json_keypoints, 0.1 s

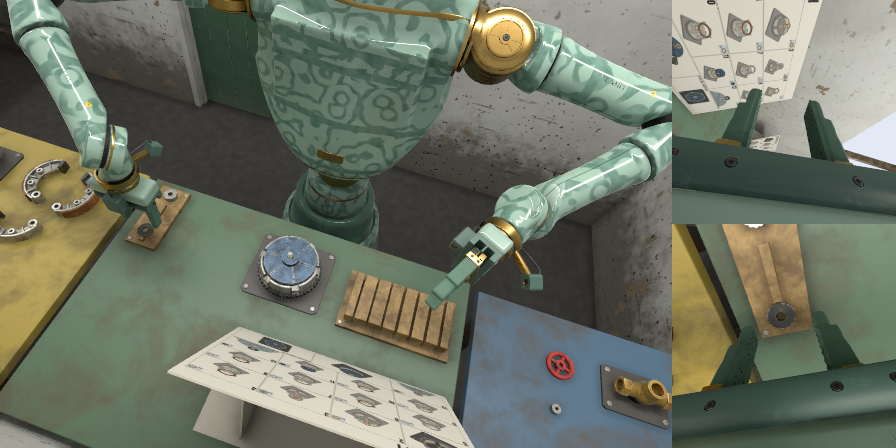R 396 -327 72, 0 0 -100, 0 100 0, 56. L 456 256 260, 84 -51 -17, 15 -8 99, 44. Base. Camera 742 126 807, -54 -8 -84, -29 95 10
{"right": {"points": [396.3, -326.4, 192.1, 395.8, -365.0, 72.3, 396.0, -288.9, 71.9]}, "left": {"points": [355.2, 317.0, 280.1, 461.2, 253.4, 291.1, 451.5, 258.2, 228.4]}, "base": [0.0, 0.0, 0.000]}

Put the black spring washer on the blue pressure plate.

{"right": {"points": [398.3, -327.1, 186.7, 397.8, -365.6, 66.9, 397.9, -289.6, 66.5]}, "left": {"points": [355.3, 317.0, 280.0, 461.3, 253.4, 291.0, 451.6, 258.2, 228.3]}, "base": [0.3, 0.0, 0.000]}
